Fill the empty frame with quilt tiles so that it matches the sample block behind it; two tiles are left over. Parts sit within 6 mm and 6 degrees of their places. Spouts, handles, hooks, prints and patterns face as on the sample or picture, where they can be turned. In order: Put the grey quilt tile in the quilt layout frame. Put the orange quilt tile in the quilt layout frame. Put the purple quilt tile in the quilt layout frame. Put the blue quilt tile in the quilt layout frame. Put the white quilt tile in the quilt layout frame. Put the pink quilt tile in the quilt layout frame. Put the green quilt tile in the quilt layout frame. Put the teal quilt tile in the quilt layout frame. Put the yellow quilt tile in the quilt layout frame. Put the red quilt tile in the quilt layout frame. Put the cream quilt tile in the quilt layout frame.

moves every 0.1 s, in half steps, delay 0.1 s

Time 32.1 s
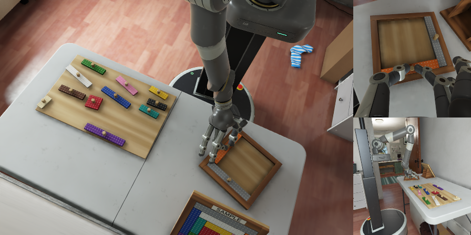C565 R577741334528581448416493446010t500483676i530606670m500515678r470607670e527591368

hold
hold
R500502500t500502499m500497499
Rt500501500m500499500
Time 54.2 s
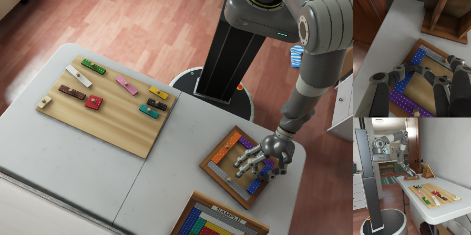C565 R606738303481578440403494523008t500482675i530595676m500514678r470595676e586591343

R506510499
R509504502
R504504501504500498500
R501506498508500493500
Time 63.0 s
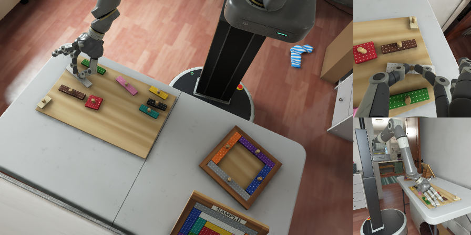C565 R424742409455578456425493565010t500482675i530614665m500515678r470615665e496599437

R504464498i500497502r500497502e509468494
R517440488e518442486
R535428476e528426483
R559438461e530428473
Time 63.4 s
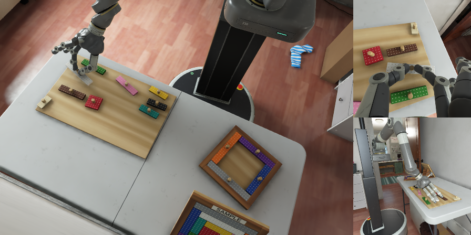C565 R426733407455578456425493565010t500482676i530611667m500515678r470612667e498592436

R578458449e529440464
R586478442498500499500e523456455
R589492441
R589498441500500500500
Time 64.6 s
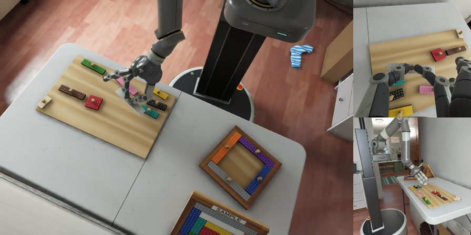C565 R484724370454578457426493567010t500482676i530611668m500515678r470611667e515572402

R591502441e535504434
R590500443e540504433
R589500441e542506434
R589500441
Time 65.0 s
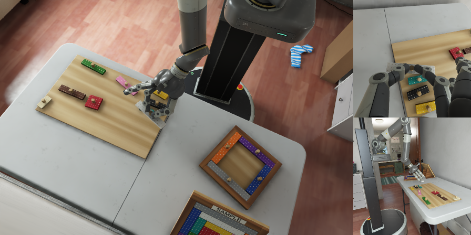C565 R504724357454578457426493567010t500482676i530611668m500515678r470611667e523572387

R589500441
R590500443
R590500443500502500500
R590500443
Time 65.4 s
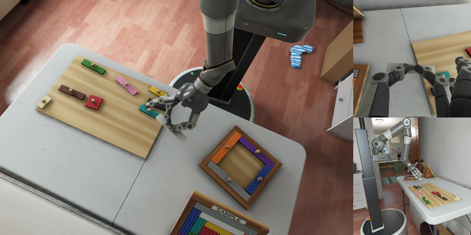C565 R524724345454578457426493567010t500482676i530611668m500515678r470611667e534574373

R590500443
R590500443
R589500441
R589500441
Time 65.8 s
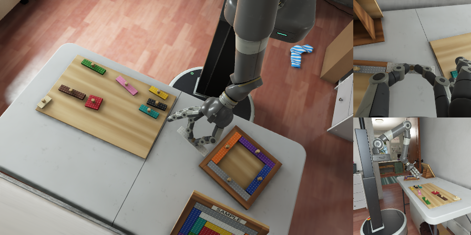C565 R544724332453578457426493567010t500482676i530611668m500515678r470611667e549575361

R589500441
R590500443e563508472
R590502443t500503499m500497499r500499501e559512474
R587508443e559520474
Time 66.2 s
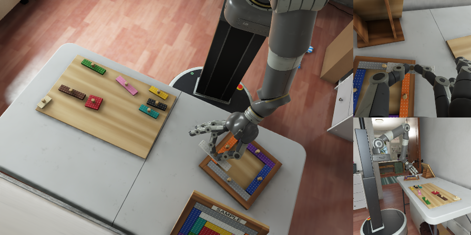C565 R562724320453577457426493567010t500482676i530611668m500515678r470611667e565576354

R583514445498500499500e556526475
R567526457e545534473
R544534471e531540476
R522530484e513534482
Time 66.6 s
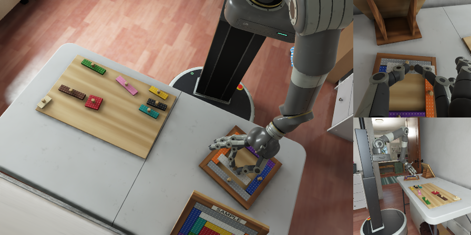C565 R581729308453577457427493568010t500482676i530611668m500515678r470610668e577582348

R505522496
R499512502
R499506502
hold
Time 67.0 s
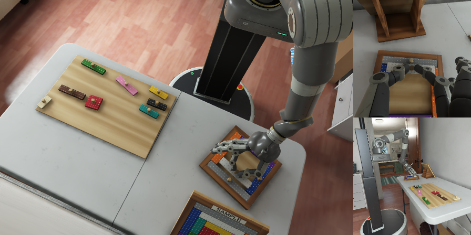C565 R582733307453577457427493568010t500482676i530611668m500515678r470610668e579588345

R498500499
hold
R500500500
hold
R500508500505500504500
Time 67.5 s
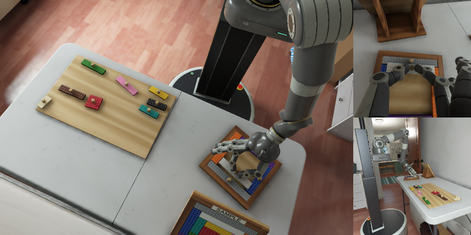C565 R582734307454577457426493567010t500482676i530611668m500515678r470610668e579588345

R500516500505500506500
R500520500504500505500
R500520500
R500518500
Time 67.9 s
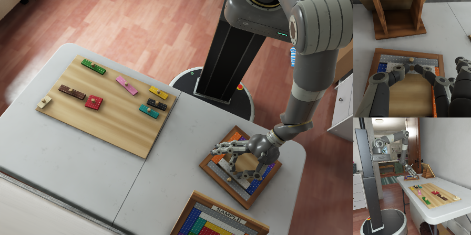C565 R582737307451577459427489567010t500482676i530611668m500515678r470610668e581591343

R500516500
R501510496
R500504490
R499504494496500495500
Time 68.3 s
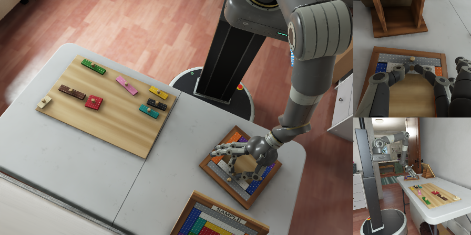C565 R582740306451577459427489567010t500482676i530611668m500515678r470610668e582594342

R497506500493500492500
R499506502
Rm500495499
hold
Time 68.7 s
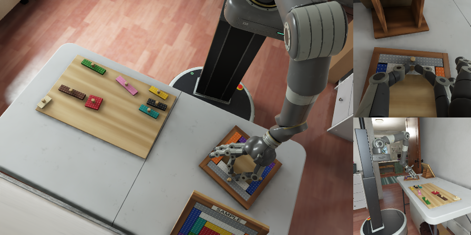C565 R582741306454577457427493568010t500483675i530611668m500516678r470610668e580595342

R500500500
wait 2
R500502500t500501499m500498499
Rt500499500m500499500
Rt500498500m500502500
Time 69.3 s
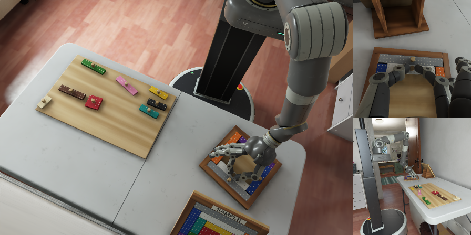C565 R582741306453577457427493568010t500483675i530611668m500516678r470610668e580595342

Rt500497500m500503500
R500498500t500496500m500504500
R500492500t500495500i500504497m500506500r500504497
R496470502i500509494r500509493e487476510
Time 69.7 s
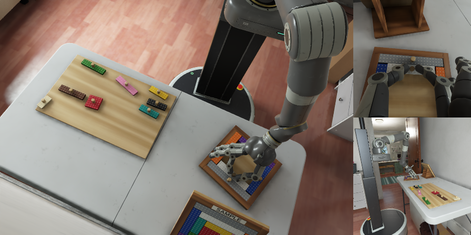C565 R582741306453577457427493567016t500480675i530611668m500519678r470610668e580595342

R491450506t500497500i500511492r500511492e483452520
R470438520i500509493r500509493e476436529
R447438538501502498500r500506495
R427456551501506498500t500499500i500503497
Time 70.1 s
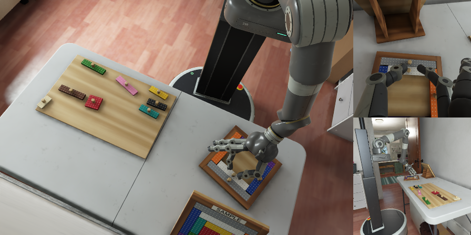C565 R579732308454577457426493567024t500476675i530621660m500523679r470621660e577586346

R417476558501506498500i500502498r500502498
R413490560501506498500e438478529
R415498561501506498500e432488527
R413500563501506498500e437492528
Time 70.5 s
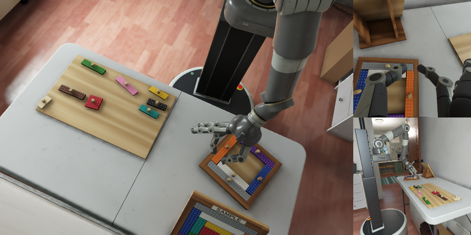C565 R562725320453579459429494570025t500475675i530624657m500523679r470624658e565576354

R415500564501506498500e439492532
R416500562503506500500e438492536
R418500563503508500500
R415500567501508498500
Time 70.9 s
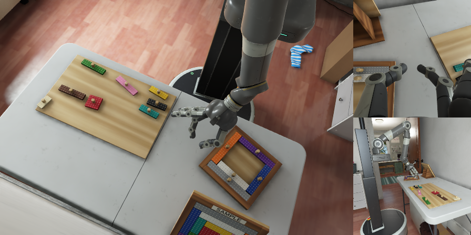C565 R545725333453580462432494573025t500475675i530624657m500523679r470624657e551574361

R420500567501506498500
R420500567501506498500
R420500570501508498500
R420500570501508498500
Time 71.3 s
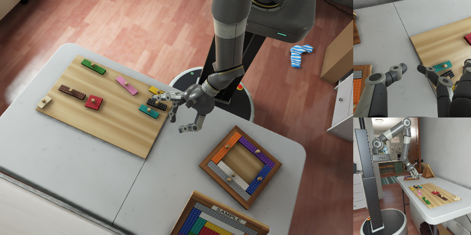C565 R524725349452581466436494577025t500475675i530624657m500523679r470624657e537573371

R422500571502506497500
R425500574502506497500
R427498575501506498500
R428498576501506498500
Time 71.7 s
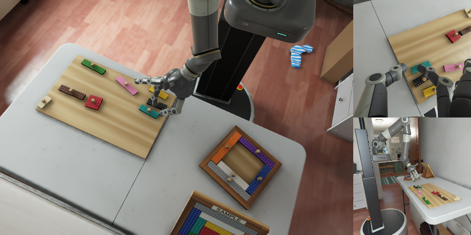C565 R507725365452582469440495580025t500475675i530624657m500523679r470624657e525571385

R428500576501506498500
R427502578501506498500
R427504578501506498500
R429510575501506498500
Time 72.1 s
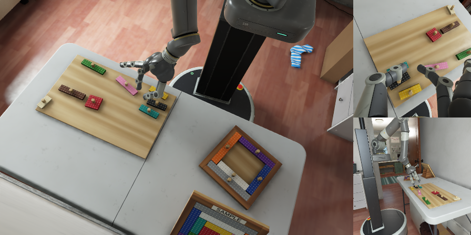C565 R490725383452583472443495582025t500475675i530624657m500523679r470624657e517569401

R436518572501506498500
R449530555
R465538536500502500500
R484534518
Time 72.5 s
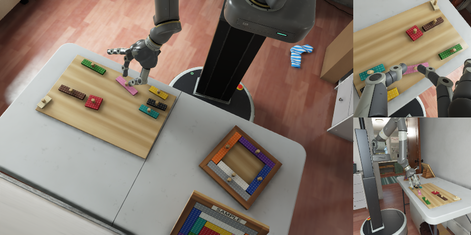C565 R476730398452584474446495584025t500475675i530624657m500523679r470624657e510573415

R496522505
R501512498
R501506498
hold
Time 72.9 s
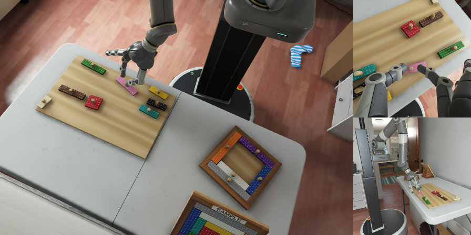C565 R474735400452584474447495584025t500475675i530624657m500523679r470624657e506579416

hold
R500500500
hold
R500502500
R502508501
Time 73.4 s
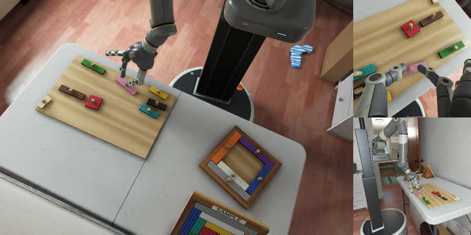C565 R474736400451584474447495584025t500475675i530624657m500523679r470624657e506579416

R502516501
R502520501
R500520500
R501516498
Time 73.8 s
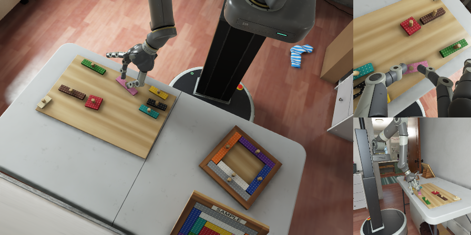C565 R475739400451584475447495585025t500475675i530624657m500523679r470624657e504582416

R501512498t500503500m500495499
R500508500t500504500m500494499
R500506500m500494500
R500504500t500504500m500495500
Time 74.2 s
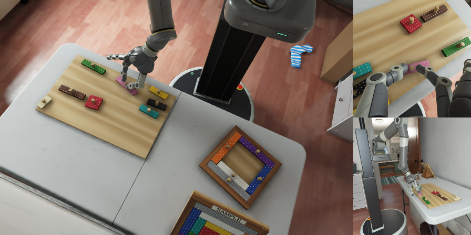C565 R475742400451584474447495584018t500478675i530624657m500519678r470624657e503585416

Rt500504500m500495500
Rt500504501m500495500
Rt500504501m500499500
R502502501t500504500
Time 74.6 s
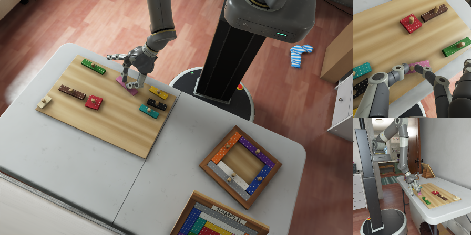C565 R475742400451584474447495584012t500481676i530624657m500516679r470624657e503586416

Rt500502499i500499501m500495498
Ri500494505m500492497r500495505
Rt500502499i500493506r500493506
Ri500492506m500493498r500493506
Ri500493505r500495504
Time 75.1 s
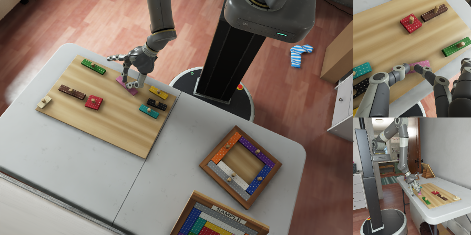C565 R475742400451584474447495585010t500482676i530619662m500515678r470619662e503586416

R500500500i500494504r500496503
R500486500
R502466497t500503499i500497502r500497502
R512442487500494500500r500497502e532442491
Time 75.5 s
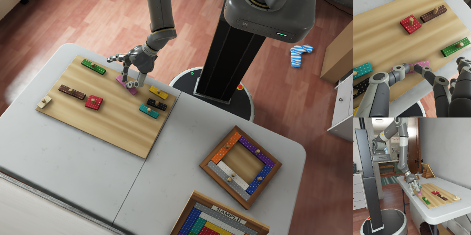C565 R475741400451584474447495585010t500482676i530613666m500514678r470615665e503584416

R526430472500488500500e541428488
R545438453500480500500i500499501r500497502
R558456439500472500500
R564476431500468500500
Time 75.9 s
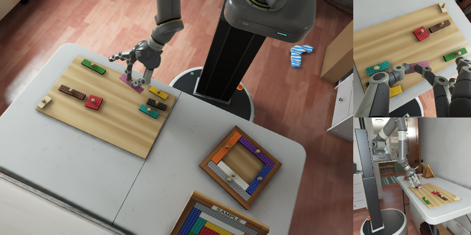C565 R482726392455584469437495578010t500482676i530611667m500514678r470612667e511571414

R568490426500466500500
R569496427500466500500
R571498431500466500500
R572500434498464499500e515502459
